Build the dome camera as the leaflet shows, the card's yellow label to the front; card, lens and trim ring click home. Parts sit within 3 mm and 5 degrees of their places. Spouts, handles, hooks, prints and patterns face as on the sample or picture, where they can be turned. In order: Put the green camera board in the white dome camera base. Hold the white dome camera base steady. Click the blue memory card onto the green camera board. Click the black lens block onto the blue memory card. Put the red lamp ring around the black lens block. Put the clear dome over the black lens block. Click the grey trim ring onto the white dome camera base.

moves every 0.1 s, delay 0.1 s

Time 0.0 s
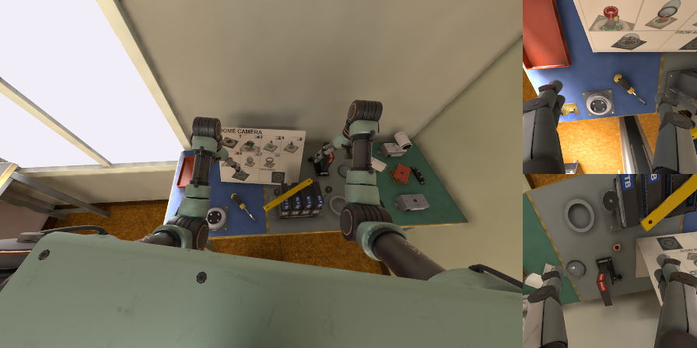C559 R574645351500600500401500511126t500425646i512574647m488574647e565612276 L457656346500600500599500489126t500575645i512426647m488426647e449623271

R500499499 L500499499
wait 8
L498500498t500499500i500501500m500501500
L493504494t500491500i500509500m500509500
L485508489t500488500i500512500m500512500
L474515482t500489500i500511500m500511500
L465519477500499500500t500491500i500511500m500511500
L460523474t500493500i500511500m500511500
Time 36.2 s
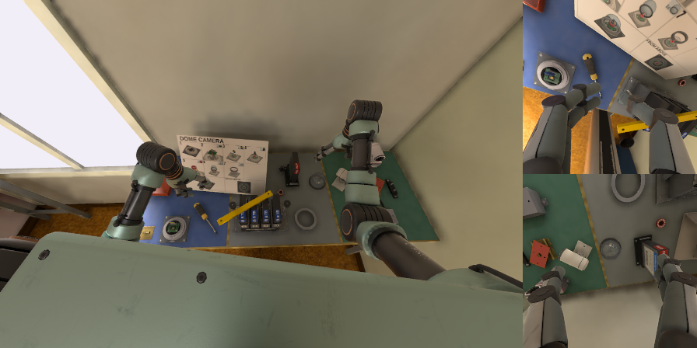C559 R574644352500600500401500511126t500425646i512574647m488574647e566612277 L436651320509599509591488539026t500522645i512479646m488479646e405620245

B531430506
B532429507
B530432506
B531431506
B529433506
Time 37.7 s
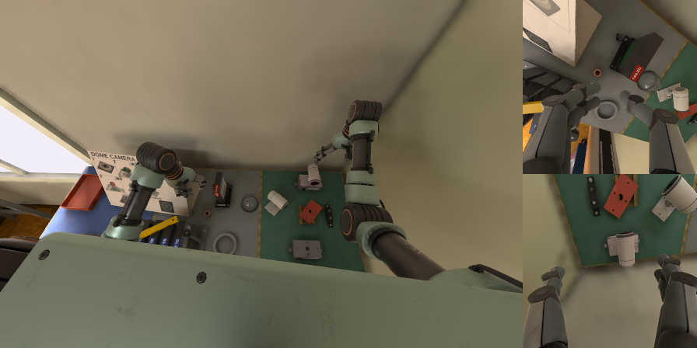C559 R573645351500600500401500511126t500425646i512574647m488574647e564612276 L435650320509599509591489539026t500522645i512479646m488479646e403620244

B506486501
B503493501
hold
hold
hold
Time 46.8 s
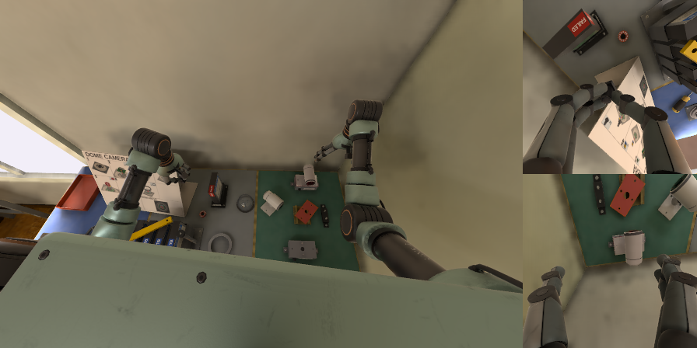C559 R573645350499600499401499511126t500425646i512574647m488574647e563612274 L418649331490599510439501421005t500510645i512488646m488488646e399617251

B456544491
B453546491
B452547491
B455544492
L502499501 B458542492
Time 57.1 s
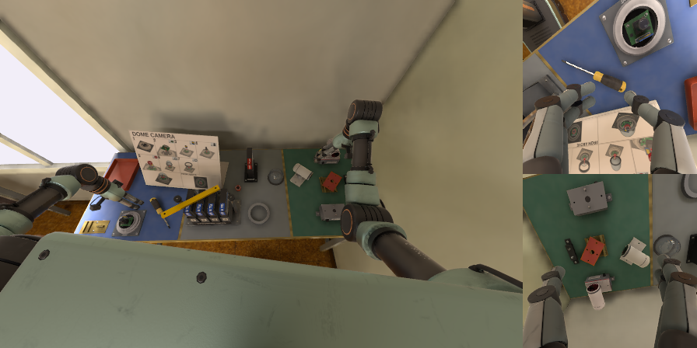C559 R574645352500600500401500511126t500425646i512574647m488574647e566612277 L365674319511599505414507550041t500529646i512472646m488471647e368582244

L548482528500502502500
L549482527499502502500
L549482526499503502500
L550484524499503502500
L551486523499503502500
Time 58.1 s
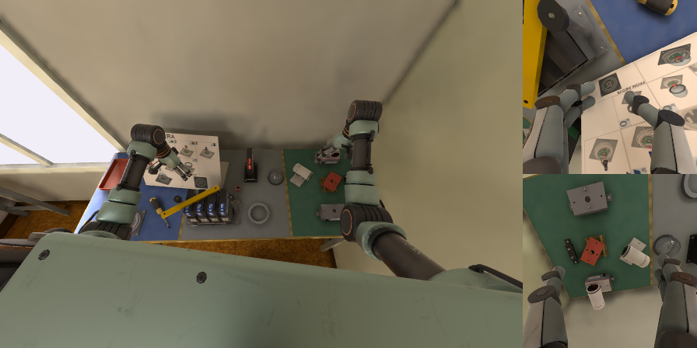C559 R574644351500600500401500511126t500425646i512574647m488574647e566612276 L416660345504600502418502557041t500529646i512472646m488471647e405616265

L557500510500502502500
L557503508500503503500
L557506507500504503500
L556512505500507502500
L553519504500511502500
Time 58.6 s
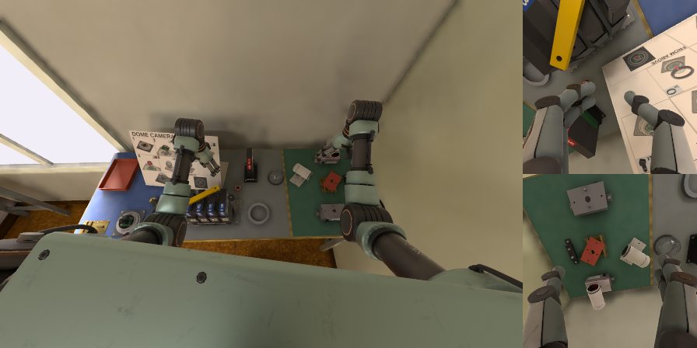C559 R574645351500600500401500511126t500425646i512574647m488574647e565612276 L444661350500600501420499561041t500529646i512472646m488471647e436622273

L545528503499517501500
L539537502499523501500
L526546500500526500500
L516551498500528499500
L505550495500524498500
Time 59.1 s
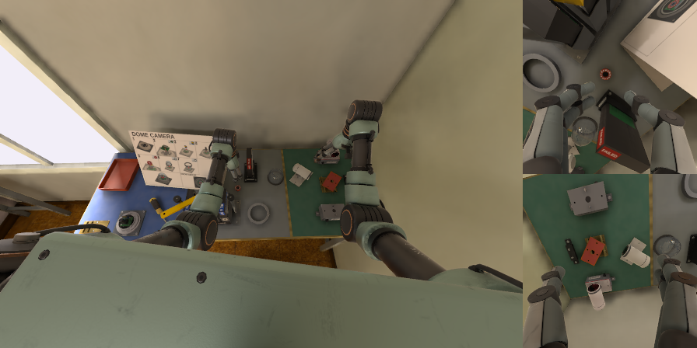C559 R574645351500600500401500511126t500425646i512574647m488574647e565612276 L466677352498600500444499583041t500529646i512472646m488471647e455621274

L500545494501518498500
L497535494501511499500
L498523495501505499500
L498510497
hold
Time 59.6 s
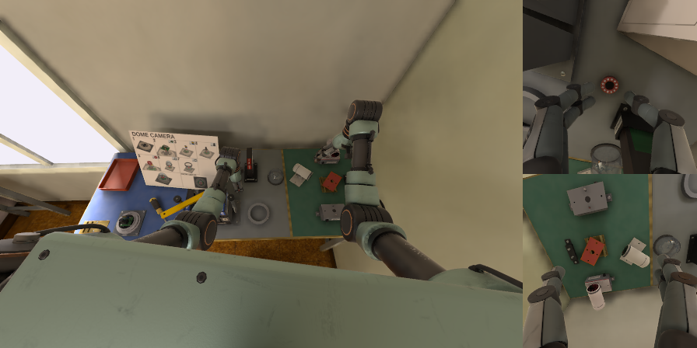C559 R574645351500600500401500511126t500425646i512574647m488574647e565612276 L468698350500600500470500595041t500529646i512472646m488471647e454621274

L499499499500500500500
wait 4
L499499499
L498499499
hold
hold
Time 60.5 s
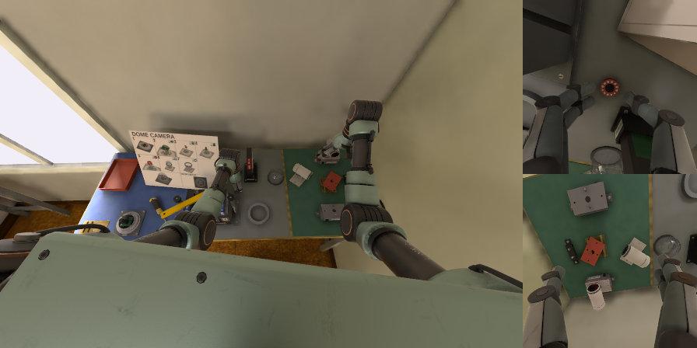C559 R574645351500600500401500511126t500425646i512574647m488574647e565612276 L467699350500600500470500595041t500529646i512472646m488471647e454621274

L500499499
hold
L500503499
L500510500
L500515500
L500515500
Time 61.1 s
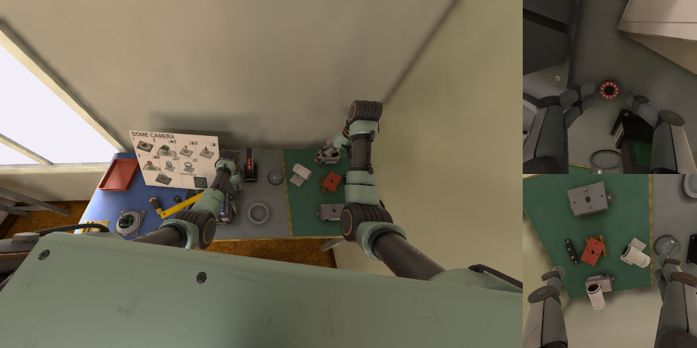C559 R574645351500600500401500511126t500425646i512574647m488574647e565612276 L467702351500600500470500595041t500529646i512472646m488471647e454621275

L500511499
hold
hold
Lm500501500
hold
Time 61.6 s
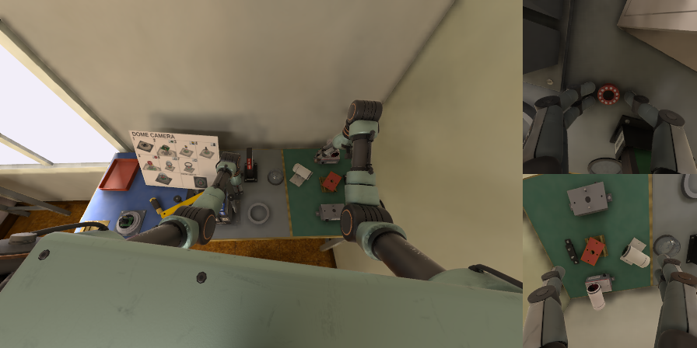C559 R574645351500600500401500511126t500425646i512574647m488574647e565612277 L467706351500600500470500595041t500529646i512472646m488471647e453619277

hold
Lt500495500i500505500m500505500
L500502499
Lt500495500
Lt500495500i500504500m500505500
Lt500495500i500504500m500505500
Lt500495500i500504500m500505500
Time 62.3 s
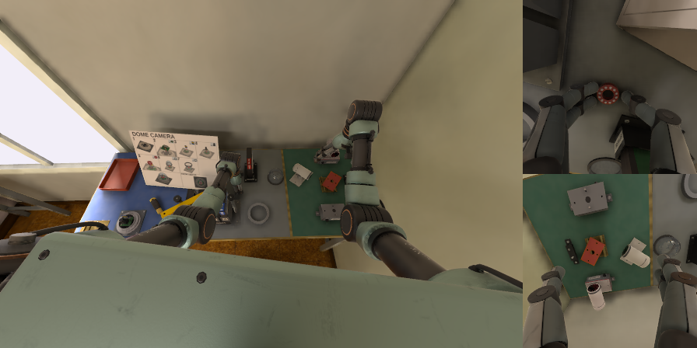C559 R574645351500600500401500511126t500425646i512574647m488574647e565612277 L467706351500600500470500595033t500525646i512476646m488474647e453619278

L499502497t500495500i500504500m500505500
Lt500495500i500504500m500505500
Lt500499500i500499500m500505500
L500500496m500505500
L500492497t500498499i500501500m500501500
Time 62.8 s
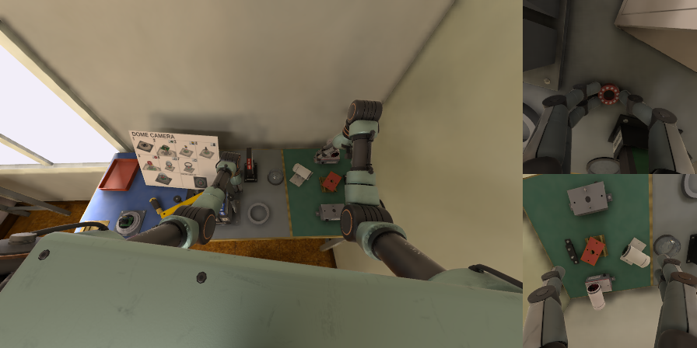C559 R574645351500600500401500511126t500425646i512574647m488574647e565612276 L467706352500600501470499595025t500522646i512479647m488480647e453619277

L500481499499498500500t500494498i500504499m500501499
L501464503500494501500t500490497i500506498m500504498
L501452504500490501500t500493498i500504499m500503499
L497445503500486502500i500505499m500505499
L493444502499482502500t500493498i500506499
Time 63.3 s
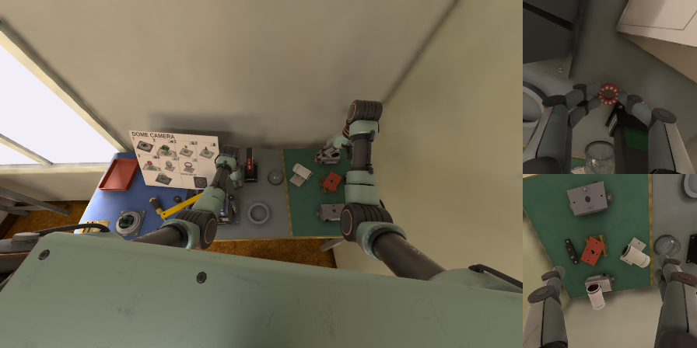C559 R574644351500600500401500511126t500425646i512574647m488574647e565612276 L468693352499600500463499593023t500520645i512479646m488480646e455621274

L484446500499479502500i500507498m500506498
L475451499500478502500t500492497m500507498
R499499499 L463459496500479501500t500491497i500508498
L455469493500483501500
L449478492500487500500
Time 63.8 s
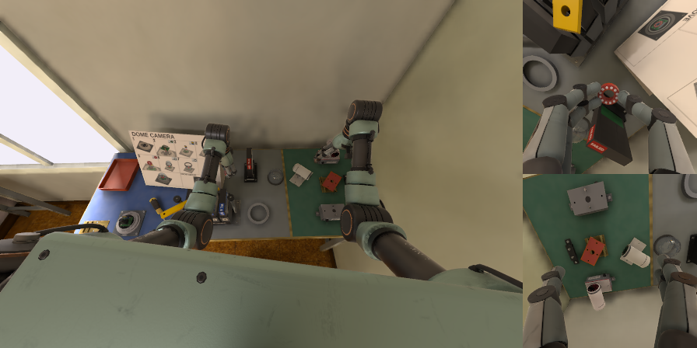C559 R574645351500600500401500511126t500425646i512574647m488574647e565612276 L457667352496600499433498574022t500520645i512480647m488481646e449621274

L446484491500489500500
L444490489500491499500
L444494488500492499500
L445498487500493499500
L445501485500493500500
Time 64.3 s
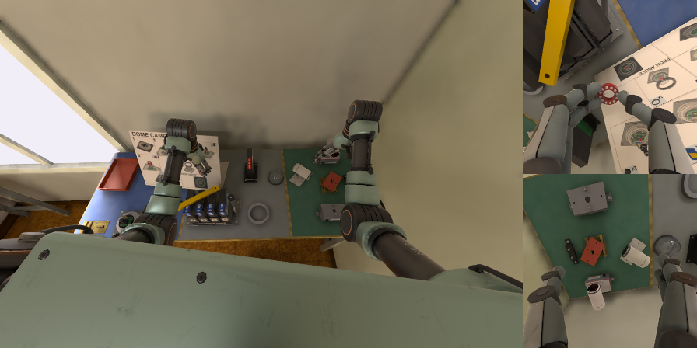C559 R574645351500600500401500511126t500425646i512574647m488574647e566612276 L431660348497600499420498560022t500520645i512480647m488481646e424621271

L447503483500494500500
L448505481500494499500
L449508479500494499500
L450510477501493500500
L451511475501493500500
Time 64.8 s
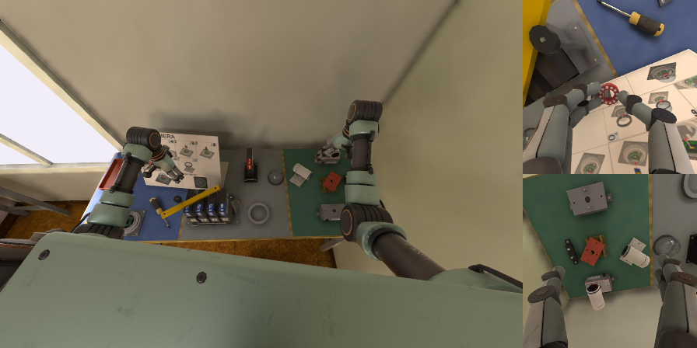C559 R574645351500600500401500511126t500425646i512574647m488574647e566612276 L403663339498600499413499550022t500520645i512480647m488481646e396612261

L452512474501493500500
L453513473500494500500
L453514471500494500500
L455514471501494499500
L455514470501494499500
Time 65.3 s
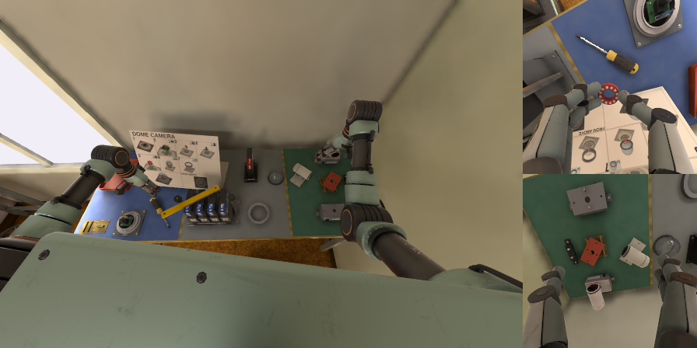C559 R574644351500600500401500511126t500425646i512574647m488574647e566612277 L378670326499600499408499539022t500520645i512480647m488481646e376595248

L456514471500494500500
L456514471500495500500
L457515470501495500500
L457517470501495500500
L464518475500495500500
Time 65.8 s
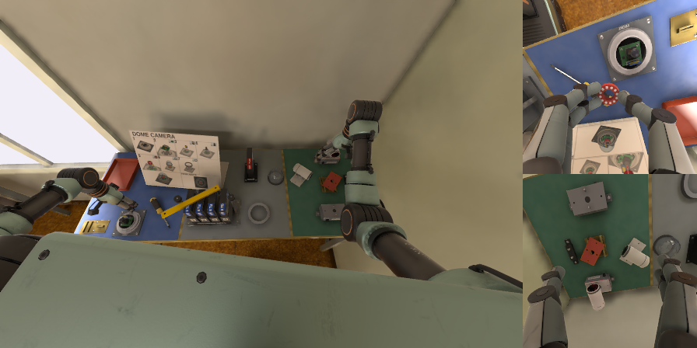C559 R574645351500600500401500511126t500425646i512574647m488574647e566612277 L354678311500600500405500530022t500520645i512480647m488481646e368580242

L471518480500496500500
L482517487
L493514493
L500508497
L501502499
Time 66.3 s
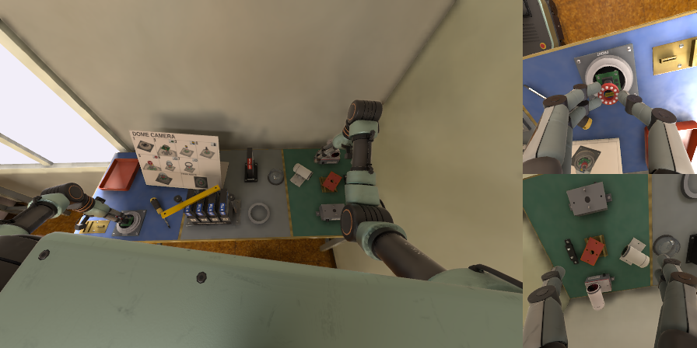C559 R574645352500600500401500511126t500425646i512574647m488574647e566612277 L341688303500600500403500524022t500520645i512480647m488481646e371586241

hold
hold
hold
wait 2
L502498498
L503498498
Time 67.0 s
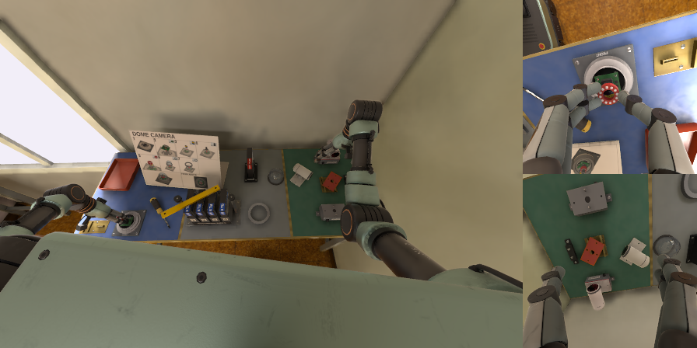C559 R574645351500600500401500511126t500425646i512574647m488574647e566612277 L341689303500600500403500525022t500520645i512480647m488481646e371588242

L502498498t500492498i500508497
hold
hold
hold
hold
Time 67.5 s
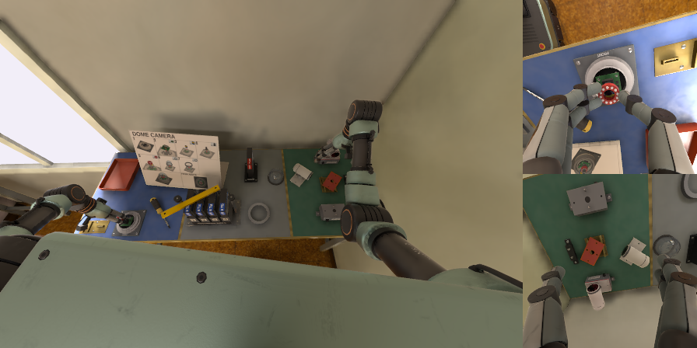C559 R574645351500600500401500511126t500425646i512574647m488574647e566612277 L342688302500600500403500525022t500520646i512480646m488481646e371587241

hold
hold
L501499499499499500500
L501500499498499500500
L502500499
L502501499499500500500
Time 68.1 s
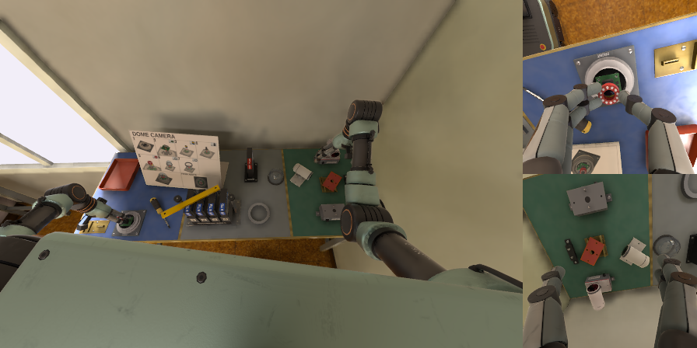C559 R574645352500600500401500511126t500425646i512574647m488574647e566612277 L341689302500600498403500524022t500520646i512480646m488482646e371588242

L502502499499500501500
L501503499
L501503499499500500500
L501504499
L501504499500500500500
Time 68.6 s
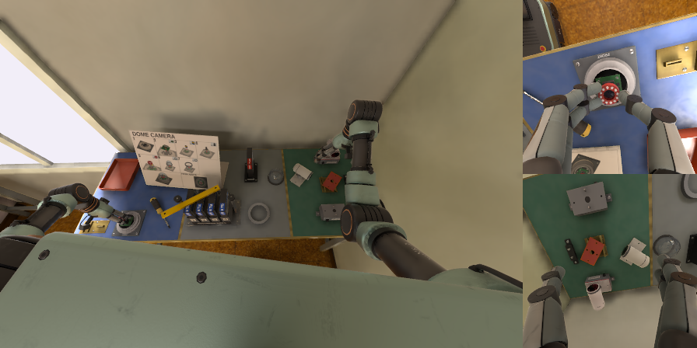C559 R574645352500600500401500511126t500425646i512574647m488574647e566612277 L342691302500600497403501524022t500520646i512480646m488482646e373591243

L501504499
L501504499
L501504499
L501504499
L501504499
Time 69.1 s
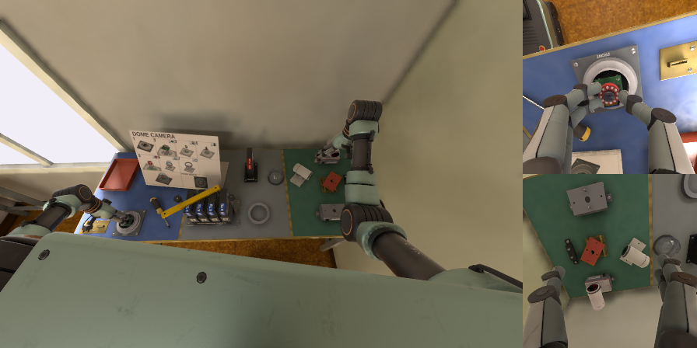C559 R574645351500600500401500511126t500425646i512574647m488574647e566612277 L342694303500600497403501524022t500520646i512480646m488482646e375594244

L501504499
hold
L501500499
hold
hold
hold
